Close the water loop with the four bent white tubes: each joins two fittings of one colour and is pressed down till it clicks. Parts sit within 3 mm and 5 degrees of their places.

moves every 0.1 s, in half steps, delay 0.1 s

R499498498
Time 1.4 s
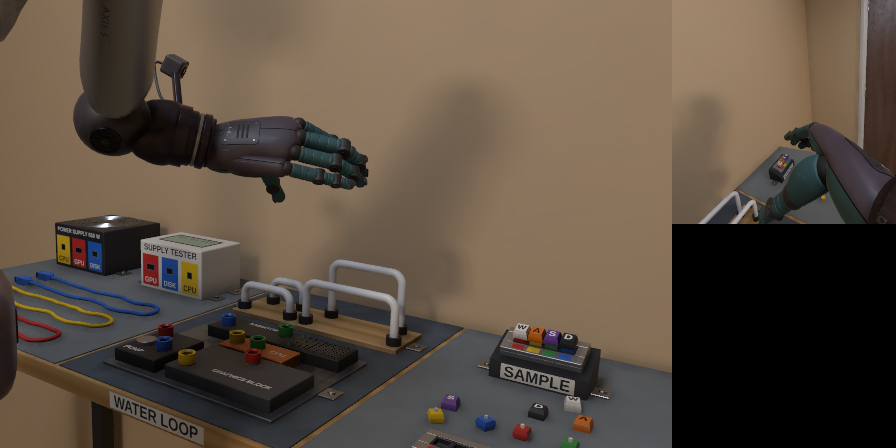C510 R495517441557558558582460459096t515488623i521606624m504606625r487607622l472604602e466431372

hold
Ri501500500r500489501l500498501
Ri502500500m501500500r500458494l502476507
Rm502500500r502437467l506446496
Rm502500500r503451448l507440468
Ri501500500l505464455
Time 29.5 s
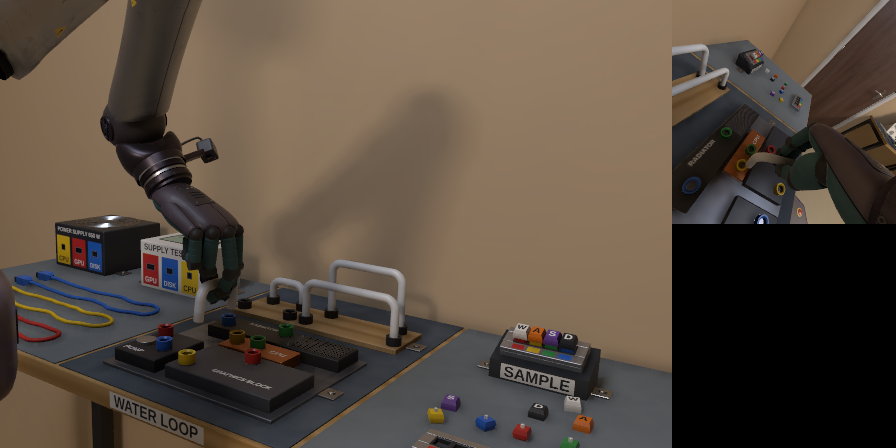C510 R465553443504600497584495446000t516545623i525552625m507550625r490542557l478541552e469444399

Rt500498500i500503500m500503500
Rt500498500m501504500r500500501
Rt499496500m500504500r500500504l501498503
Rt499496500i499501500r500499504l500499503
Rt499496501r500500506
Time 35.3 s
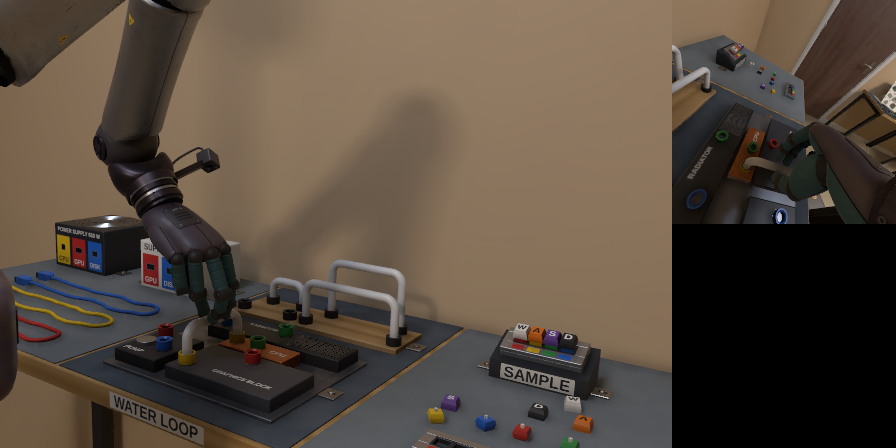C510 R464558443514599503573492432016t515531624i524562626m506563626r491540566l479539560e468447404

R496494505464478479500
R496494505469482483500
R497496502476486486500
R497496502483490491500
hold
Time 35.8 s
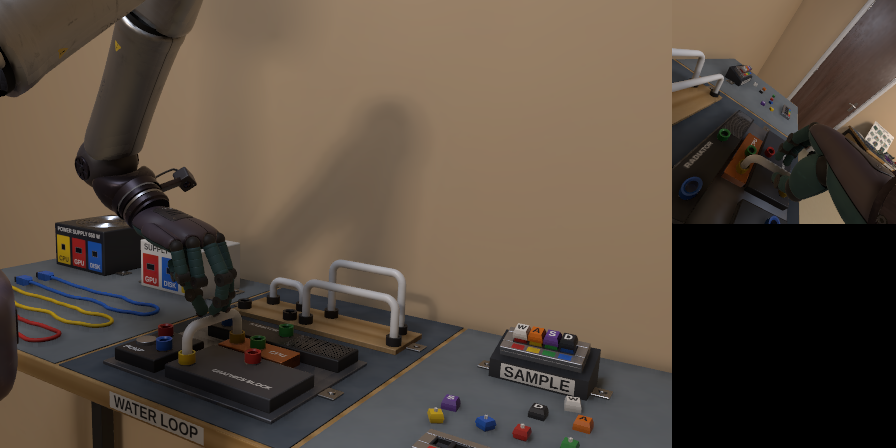C510 R463557444526595484579470447016t515531624i524562626m506563626r491540566l479539560e463452415

R499498498
hold
Rt500506500i500493500m500494500
hold
Rt500506500i500493500m500494500
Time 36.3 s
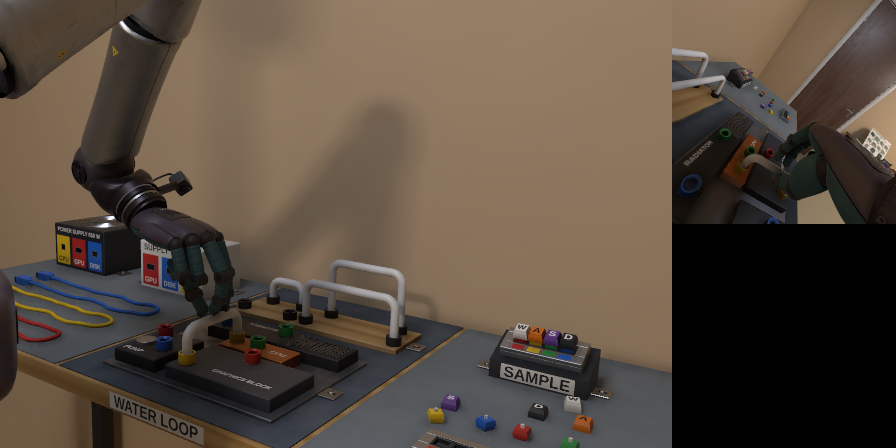C510 R463557444528594482579467449010t515534625i524559626m506559626r491540566l479539560e461453417

Rt500505500i500493499m500494499
Rt500505500m500494499
Rt500505500
Rt500504498i499497499
R501500497t501508497i498495499m500497499r499500498l500501498
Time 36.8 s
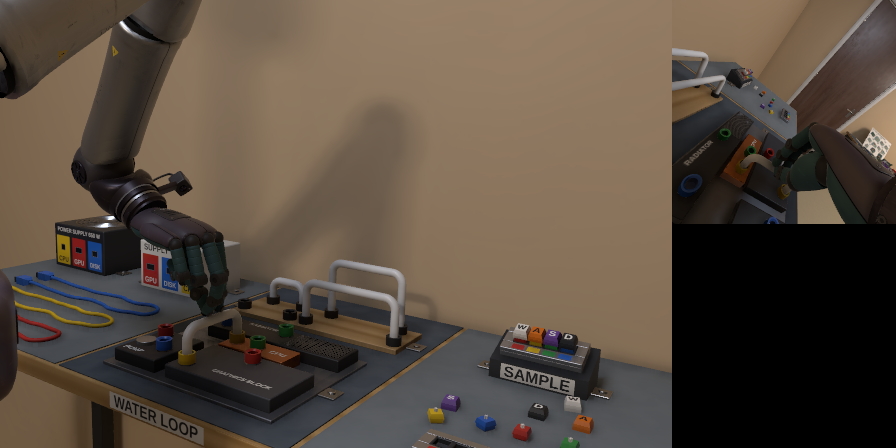C510 R463557444528594482579467449000t515541625i524551625m506551625r491540566l479539560e461453417

R501502497t500507498i499496499r500500497l501500497
Rt500503499i499498499m500499499r500500497l500500497
R499504498t500504499m500499499r500500497l500500498
R499506498t501504499m500499500r500501498
R499510498t501505499l500501499
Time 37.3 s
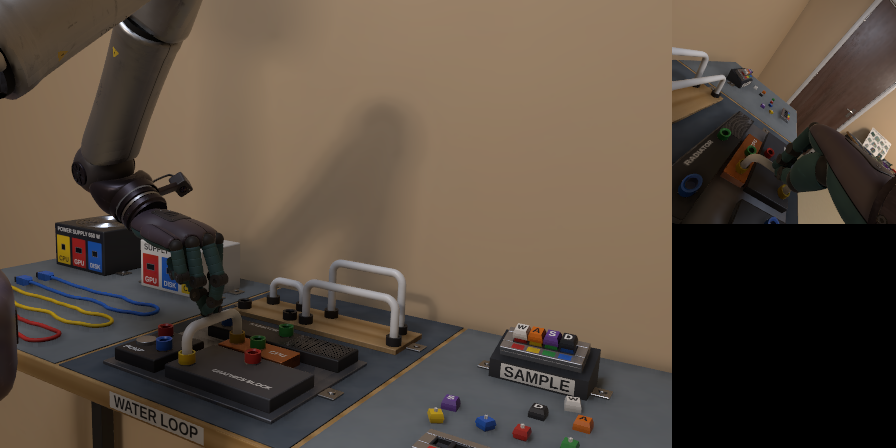C510 R463557444528594482579467449000t514541625i523548625m506550624r490540562l479539556e461453417

R501518497
R501524497
R501528497t501507498m500499501
R501532497t502511496i500498499m500497500r499500499
Rt502509497i500497499m500498501l500500499
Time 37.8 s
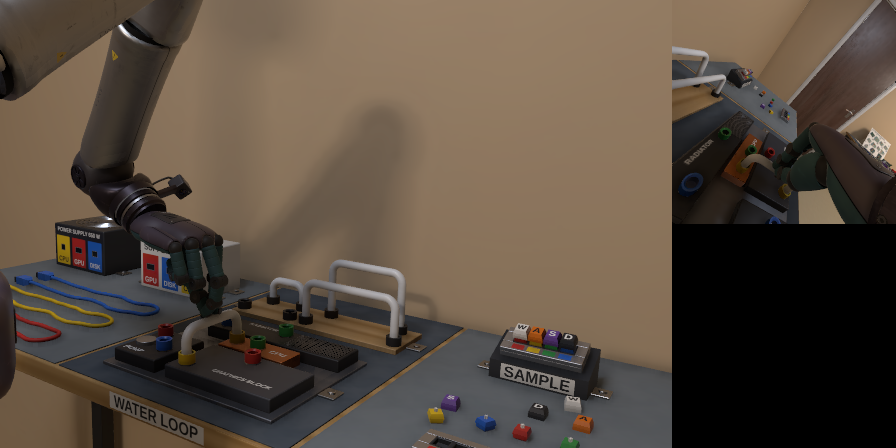C510 R463558444528594482579466449000t514541625i523548625m506550623r490541561l479540555e461454418

R499532498r500501499
hold
hold
R499514498t501507498i499497499
R499498498t501503499i500501500m500501502r500499501l501500501
R499494498t501496500i501508501m500507502r500498503l501499503
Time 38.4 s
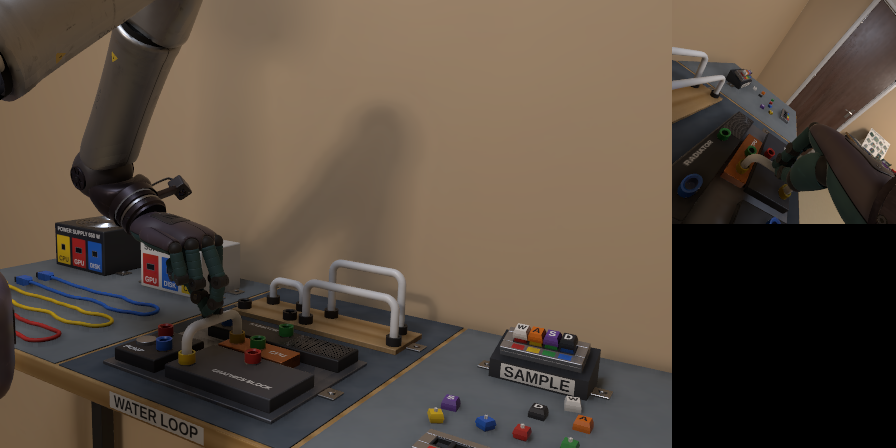C510 R463558444529594482579466449000t514542624i524549625m506551623r490542560l478540554e461455418

Rt501491500i501508500m500510502r500498504l500499504
R503500493t500491500i502512500m500511502l500499504
R505506492t500494500i501513499m500506500r500500502l500500502
R507514491i499507500m500502500r500500502l500500501
R505518492i499502500
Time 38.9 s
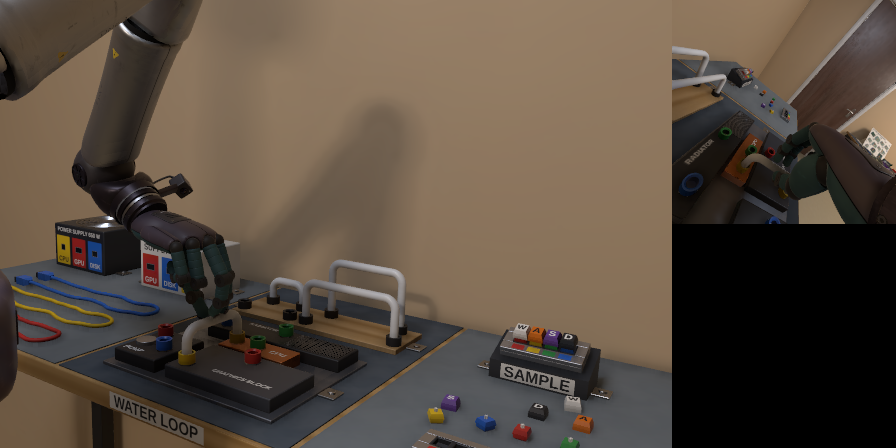C510 R464558444528594482579467449014t515533624i525560625m506562625r490540564l479539559e461454417

Ri499499500r500501501
Ri500499500
R501502497
Rt500505500i500495500m500495500
hold
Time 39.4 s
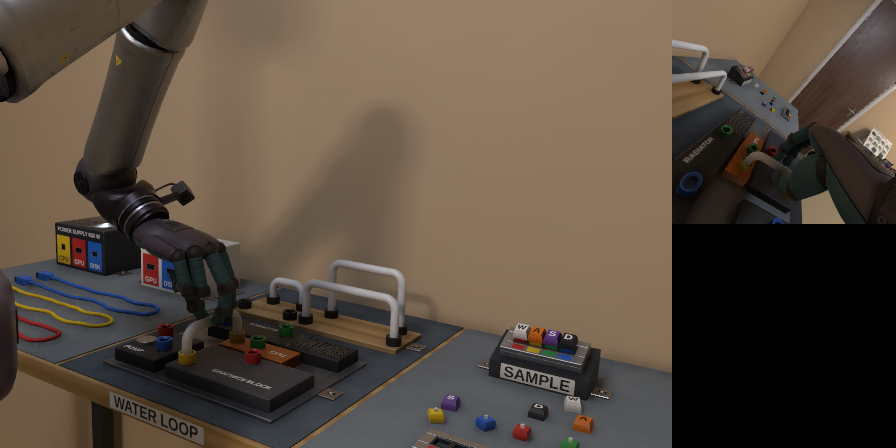C510 R464560443528594482579467449015t515532624i524562625m506562625r490540566l478539559e462455418

Rt500505500i500495500m500495500
Rt500502499i500499499m500499499
Rt501506498i499497499m500497498r500500499l501500499
Rr500500497l501500497
Rm500497499
Rr500500497l500500498
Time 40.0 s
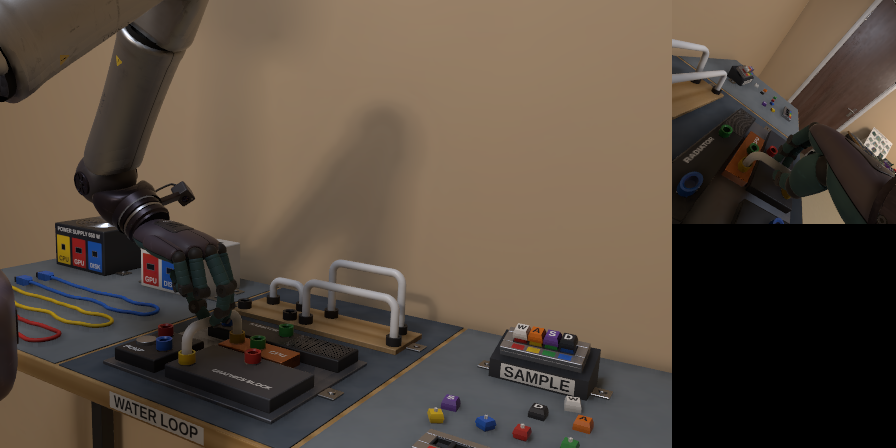C510 R464561443528594482579467449009t515535624i523559626m506559625r491540564l479539557e462455418

R501498497
R501494497r499501498l500501498
R501490497
R499490498
hold
Ri500498499r500500499
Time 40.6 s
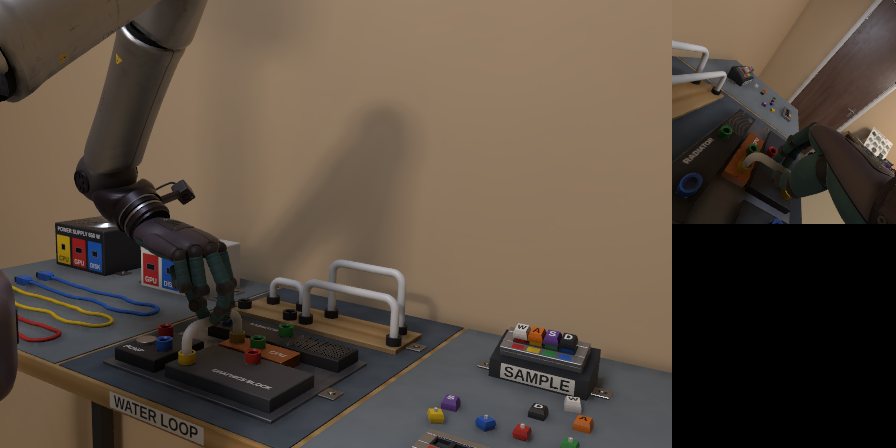C510 R464560443528594482579467449009t515534625i523558626m506558625r490541561l479540555e462455418

Rt500507498
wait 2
R501500497t500503499i500499500m500499500
Rt500499500i499500500m500499500
R501502497t500497500i500502500m500502500
R501500497t500496500i500505500m500505500
R497488499t500494500i501506500m500507500r500500502l500500501
R496476505500498500500t500496500i500505500r500499503l500500502
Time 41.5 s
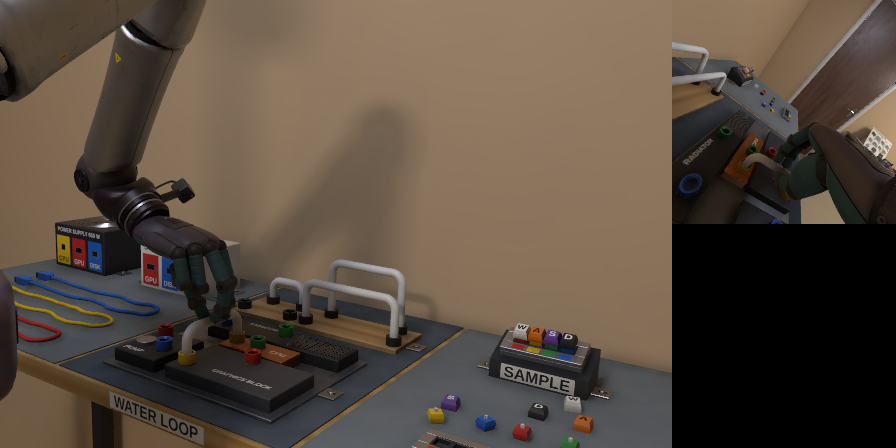C510 R464560443528594482579467449010t515533624i523558625m506558625r490541560l479540554e462455418

R494472510500492500500m500503500r500499504
R499476514500482500500l500500502
R503480521500470500500r500500502e497484490
R507482528502460499500r500500502l500500502e497484488
R510482536502454499500
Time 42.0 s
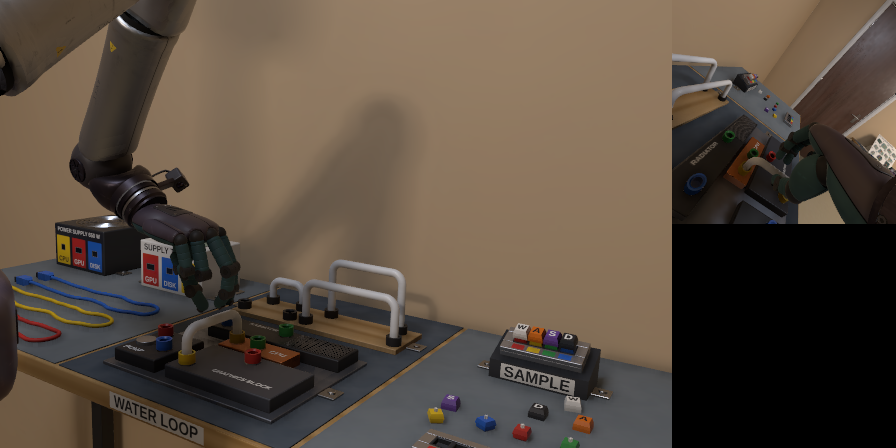C510 R464555446529594484583467455021t515529624i523564625m506565625r490540564l478540557e461451416

R513484541502452499500
R515484549501450497500
R519488556499450498500l501499501
R521490562502450499500
R523492566502450499500
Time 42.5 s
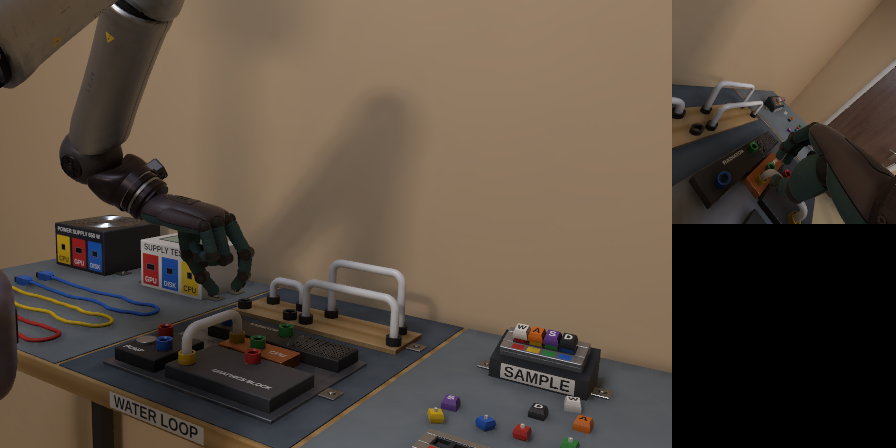C510 R467553455533594495593466484021t515529624i523564625m506565625r490540566l478540559e460448413

R524494572502450499500
R525496578502448499500
R527496581502448499500
R528496583502450499500
R529498580502450499500
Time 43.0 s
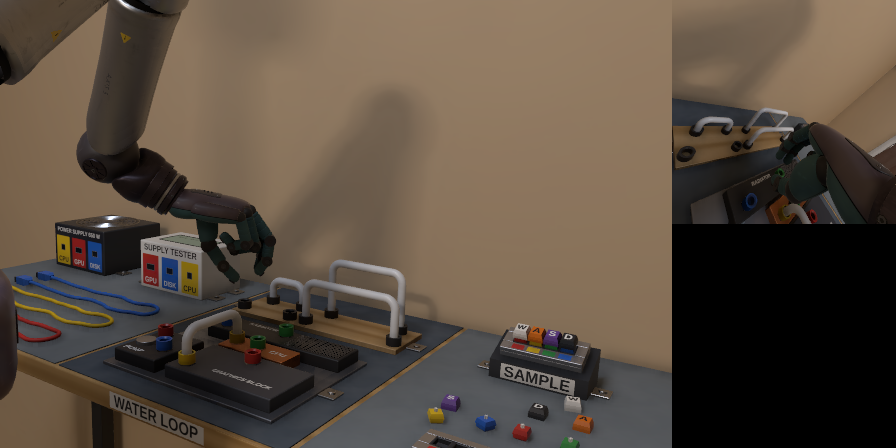C510 R472552471533594506593466517021t515529624i523564625m506565625r490540566l479539559e461446411

R525498578502450499500e524508486
R525500574502450499500
R524500567502450499500
R522502561502450499500
R521502555502448499500
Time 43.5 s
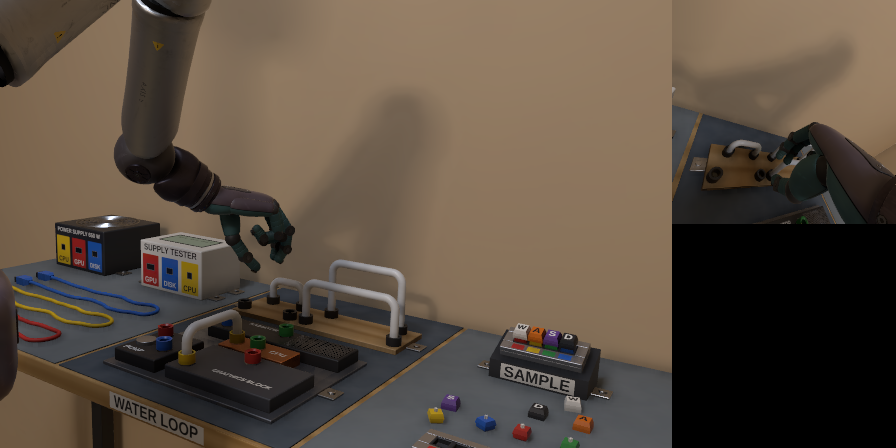C510 R477552487530594517581466547021t515529624i523564625m506565625r490540566l479539559e465448408

R519504547500448500500
R517504541500450500500
R514504531500454500500
R512504523503460501500
R511510519503472501500
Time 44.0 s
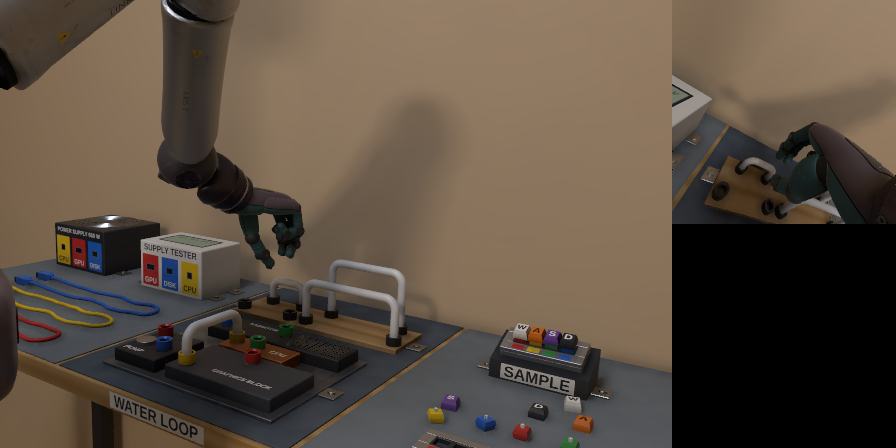C510 R480553497523594525562466570021t515529624i523564625m506565625r490540566l479539559e470449404

R510516517
R505516513
hold
R500502500500498500500
hold
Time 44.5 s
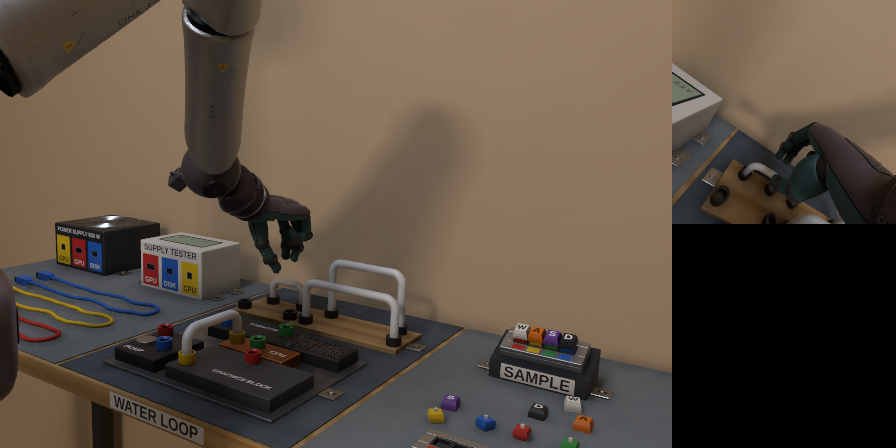C510 R482556501519594529551465579021t515529624i523564625m506565625r490540566l479539559e474452403

hold
R501498497
R501500497
R503508501e511514503
R505520504
R508532509
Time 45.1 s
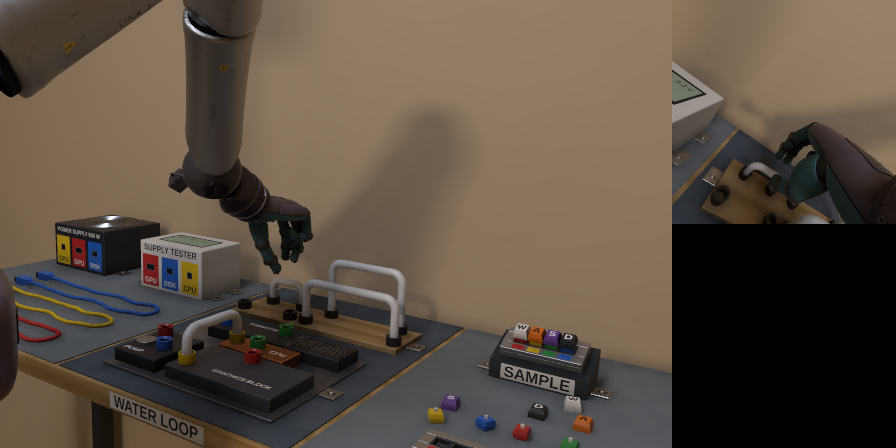C510 R482556501519594529550465579021t515529624i523564625m506565625r490540566l479539559e474453403

R509542511
R509540511t500505499i500499500m500498499r500501499l500500499
R507532508t500503500i500498500m500498500r500501500l500500501
R505520504t500504499i500499500l500500499
Rt500498500i500501500m500501500l500500501
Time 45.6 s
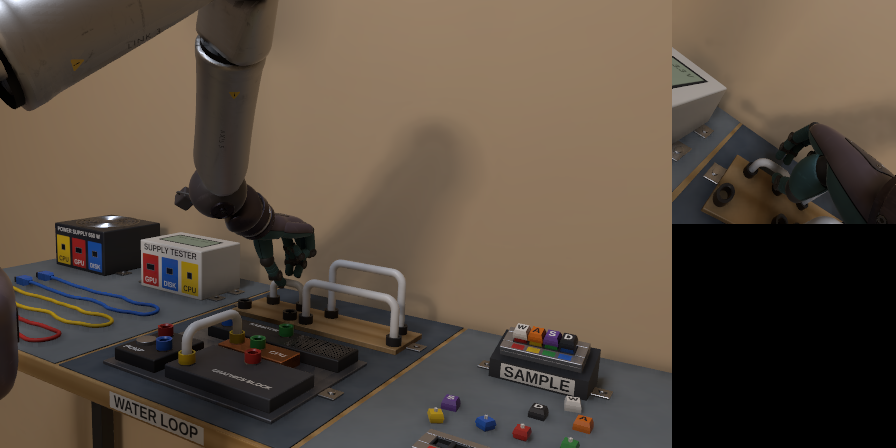C510 R483563503519594529551465579018t515531624i523564625m506564625r490540566l479539559e477460407

R499502498t500503500i500499500m500499500r500500499l500500499
Rt500502501i500496500m500496500r500499500l500500501
hold
Rt500504500i500496500m500495500
Rt500505500i500496500m500495500
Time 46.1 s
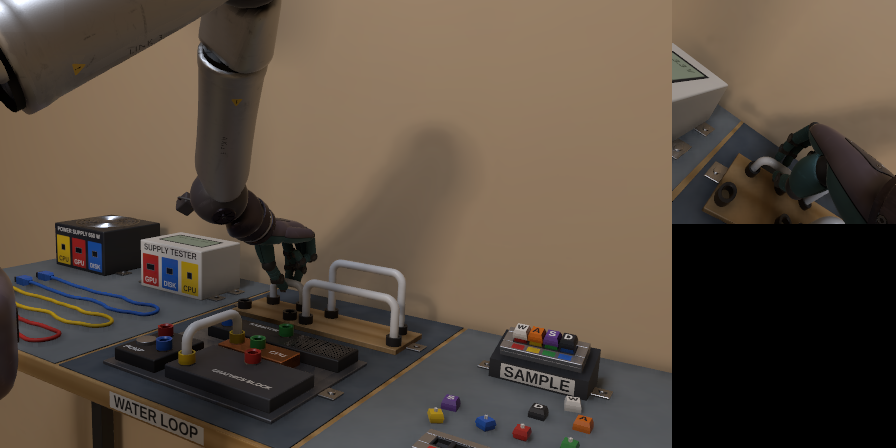C510 R483565504519594529551465579012t515534624i523560625m506560625r490540566l478539560e478461407

Rt500500499i500498500m500501500
Rt500504498i500499499m500499499l501500499
Rt501507497i500498499m500497498r500500497l501500497
Rt501507498
Rr500500497l501500497
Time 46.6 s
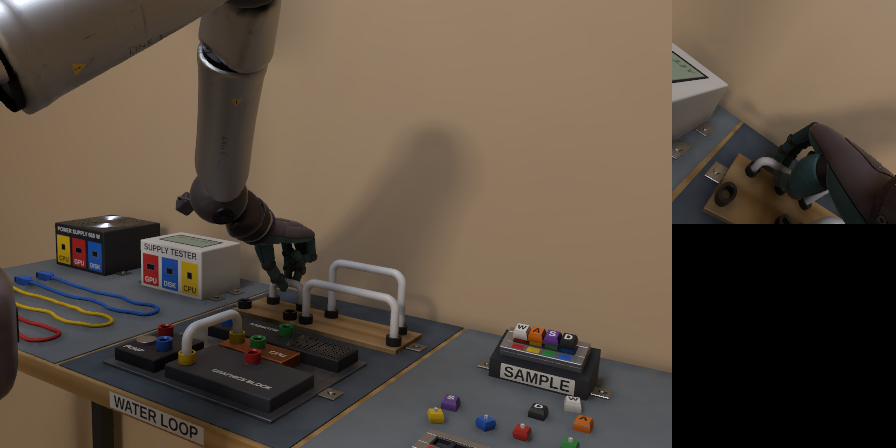C510 R483565504519594529551465579009t515535624i524559625m507559625r490540565l479539559e478461407

Rr500500497l500500497
Rr500500497
Rl500501498
hold
R501496497i499497499r500501499l500501499
R501484497
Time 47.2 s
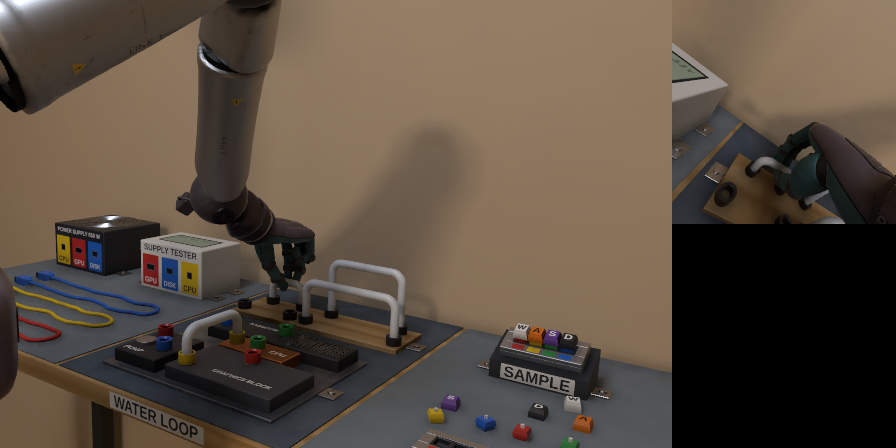C510 R483565504519594529551465579009t515535624i524559625m507559625r490540560l479540554e478461407

R501470497
R499460494500506500500r500501499l500501499
R498458489500512500500
R498458480500524500500e472466500
R498458473500536500500
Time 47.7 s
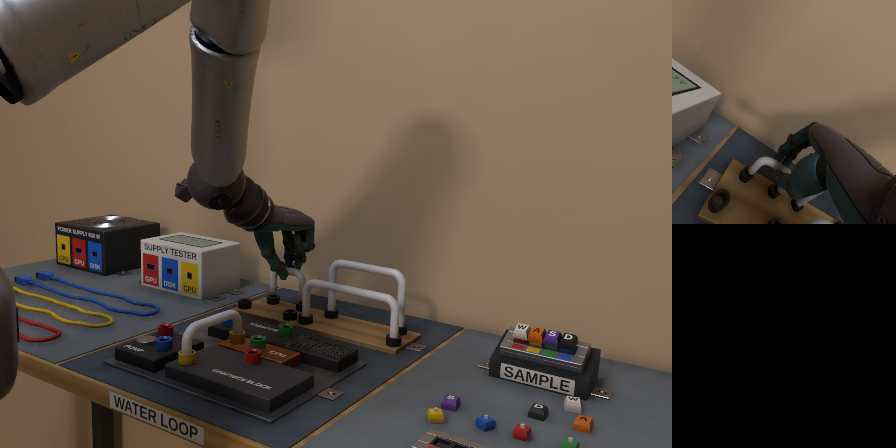C510 R483560504519594529552465578009t515535624i523559625m507559625r490541559l478541553e475456406

R496456465500544500500
R494458459500548500500
R496460451500550500500
R497466444500552500500
R496472438500552500500
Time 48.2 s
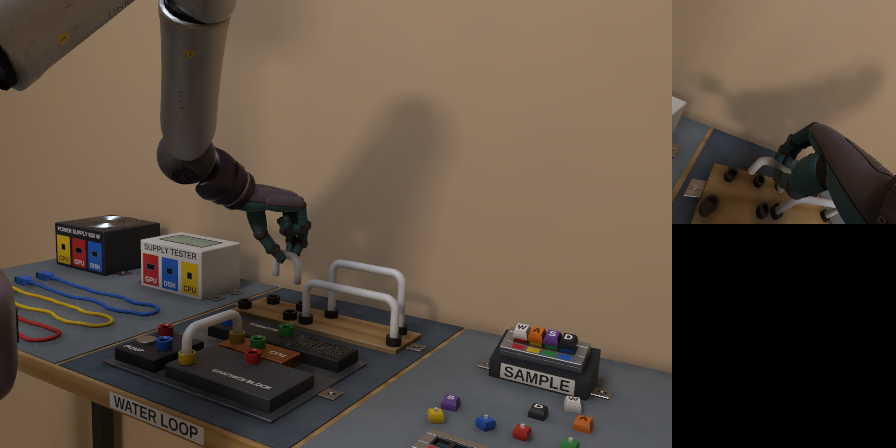C510 R483551496527594522574465557009t515535624i523559625m507559625r490541559l478541553e468449407

R495478436499552498500
R496484430497552499500
R497490428497552499500e488496507
R496494423498552501500
R495496421500552500500
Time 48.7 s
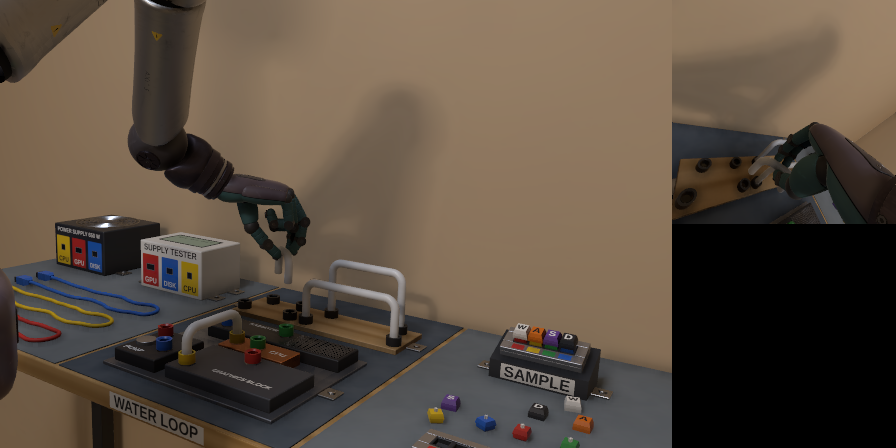C510 R483547483533594511589465528009t515535624i523559625m507559625r490541559l478541553e463446408

R496498423500552500500
R497502428500552500500
R499504431500552500500
R498506434498552501500
R498508438497552499500
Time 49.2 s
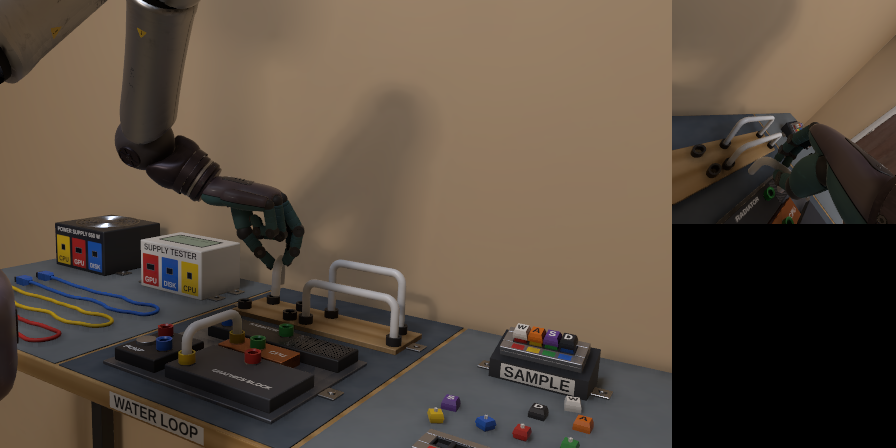C510 R482548469535594500594465498009t515535624i523559625m507559625r490541559l478541553e462446410

R499510443500552500500
R498514450500552500500
R500514456500552500500
R498512466498548501500
R499512475498542501500
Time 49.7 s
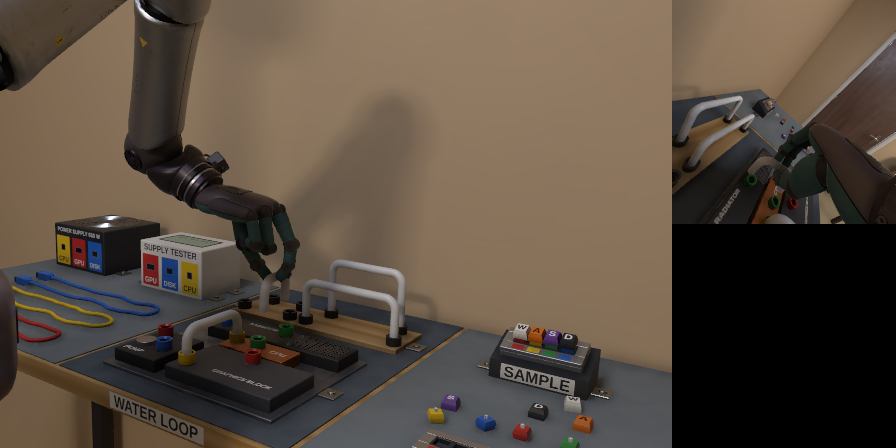C510 R482550457532594487586465462009t515535624i523559625m507559625r490541559l478541553e462449413

R500520481500530500500
R500526484t501505499r499501499
R500522488
hold
R500504496
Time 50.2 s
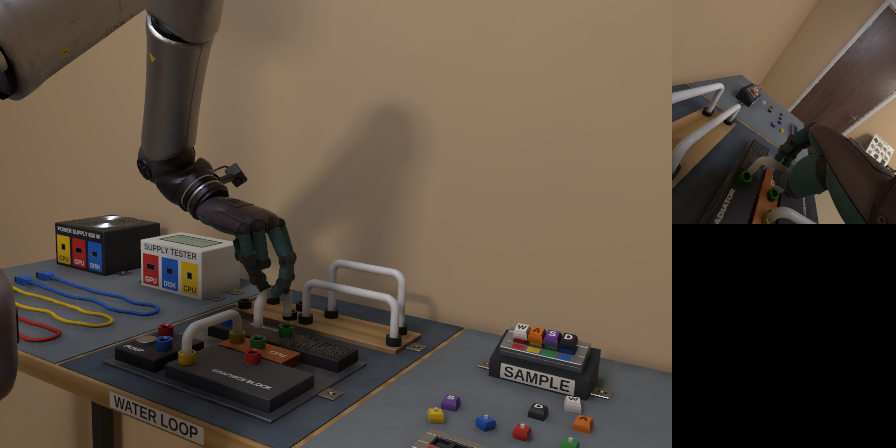C510 R482554454529594481579465449009t516535624i523559625m507559625r490542558l478541553e464454416

hold
hold
R500504496500496500500
R498508497502494499500
R498512497502494499500
R498512497
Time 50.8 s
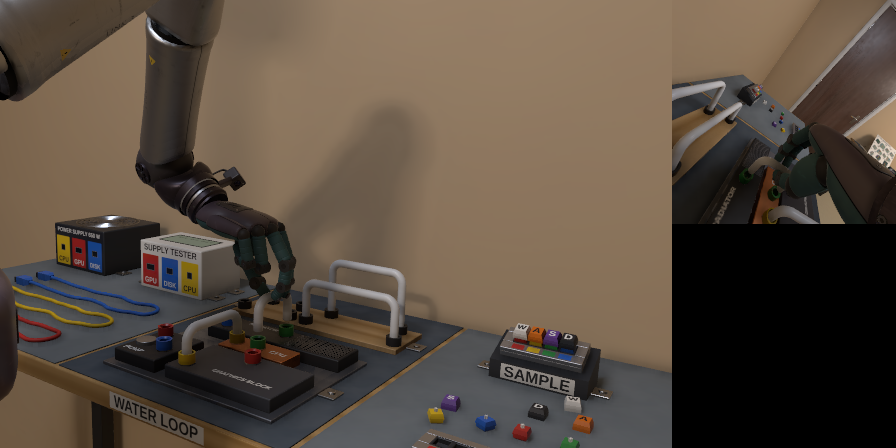C510 R482556454530594482580465450009t516535624i523559625m507559625r490542558l478541553e464454416

R501514497
R501516497
R501516497
R499514498
R499512498
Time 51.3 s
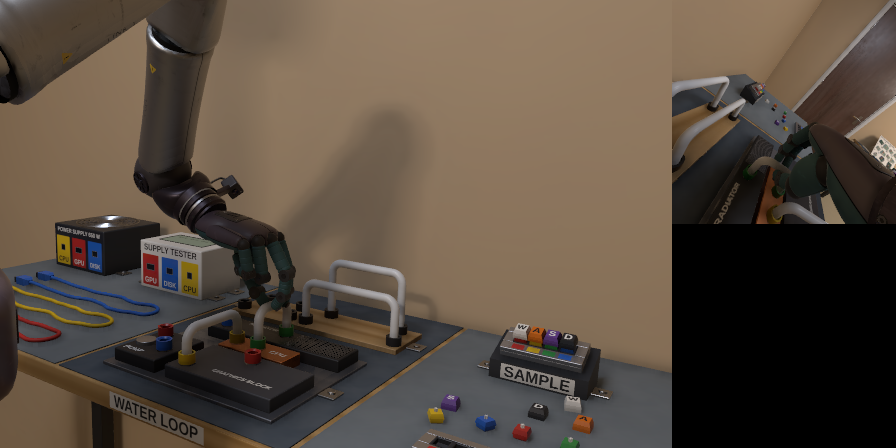C510 R482558454530594483580465451009t516535624i523559625m507559625r490542558l478541553e464456417

R499508498
hold
hold
hold
Rt500504499i500498499
Rt500501500i500499500m500499500
